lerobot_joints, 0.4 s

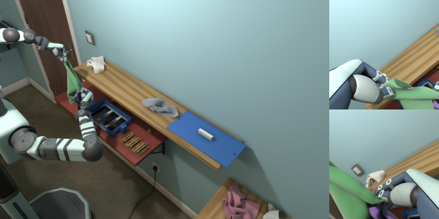R joints 108 60 61 136 -16 24 -4, 452 -23 1188, 6 100 -2, 100 -6 0, 0, tips 14 43 103, 20 47 107, 4 36 104, -10 38 103. L joints 157 28 79 97 75 -24 -7, 445 67 1349, 10 -27 -96, -99 -2 -10, 0, tips 12 -31 105, 18 -41 105, 3 -39 106, -11 -39 102. Torso joints 771. Base. Camera -49 -1132 2116, 53 50 -69, 69 -72 1
{"right_j1.pos": 108.2, "right_j2.pos": 60.5, "right_j3.pos": 60.6, "right_j4.pos": 136.2, "right_j5.pos": -16.2, "right_j6.pos": 23.7, "right_j7.pos": -4.4, "right_grip.pos": 0, "right_thumb_x.pos": 13.9, "right_thumb_y.pos": 43.4, "right_thumb_z.pos": 103.4, "right_index_x.pos": 20.1, "right_index_y.pos": 46.9, "right_index_z.pos": 106.9, "right_middle_x.pos": 3.7, "right_middle_y.pos": 35.8, "right_middle_z.pos": 104.2, "right_ring_x.pos": -10.2, "right_ring_y.pos": 37.8, "right_ring_z.pos": 102.5, "left_j1.pos": 157.5, "left_j2.pos": 27.6, "left_j3.pos": 78.7, "left_j4.pos": 97.0, "left_j5.pos": 75.1, "left_j6.pos": -24.3, "left_j7.pos": -7.0, "left_grip.pos": 0, "left_thumb_x.pos": 12.2, "left_thumb_y.pos": -31.2, "left_thumb_z.pos": 104.9, "left_index_x.pos": 18.2, "left_index_y.pos": -41.4, "left_index_z.pos": 105.3, "left_middle_x.pos": 3.2, "left_middle_y.pos": -38.8, "left_middle_z.pos": 105.5, "left_ring_x.pos": -10.6, "left_ring_y.pos": -38.6, "left_ring_z.pos": 102.4, "t1.pos": 770.6, "forward.pos": 0.0, "left.pos": 0.0, "turn_left.pos": 0.0}

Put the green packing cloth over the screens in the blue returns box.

{"right_j1.pos": 106.0, "right_j2.pos": 57.0, "right_j3.pos": 60.7, "right_j4.pos": 136.1, "right_j5.pos": -18.7, "right_j6.pos": 26.7, "right_j7.pos": -6.3, "right_grip.pos": 0, "right_thumb_x.pos": 17.1, "right_thumb_y.pos": 72.6, "right_thumb_z.pos": 85.0, "right_index_x.pos": 14.9, "right_index_y.pos": 21.0, "right_index_z.pos": 94.8, "right_middle_x.pos": 4.9, "right_middle_y.pos": 28.2, "right_middle_z.pos": 99.0, "right_ring_x.pos": -10.2, "right_ring_y.pos": 38.5, "right_ring_z.pos": 102.5, "left_j1.pos": 162.3, "left_j2.pos": 21.4, "left_j3.pos": 72.1, "left_j4.pos": 94.3, "left_j5.pos": 74.8, "left_j6.pos": -27.7, "left_j7.pos": -9.9, "left_grip.pos": 0, "left_thumb_x.pos": 17.7, "left_thumb_y.pos": -66.4, "left_thumb_z.pos": 85.5, "left_index_x.pos": 15.0, "left_index_y.pos": -21.5, "left_index_z.pos": 94.6, "left_middle_x.pos": 4.9, "left_middle_y.pos": -27.7, "left_middle_z.pos": 98.6, "left_ring_x.pos": -10.6, "left_ring_y.pos": -38.5, "left_ring_z.pos": 102.4, "t1.pos": 770.8, "forward.pos": 0.0, "left.pos": 0.1, "turn_left.pos": 0.0}
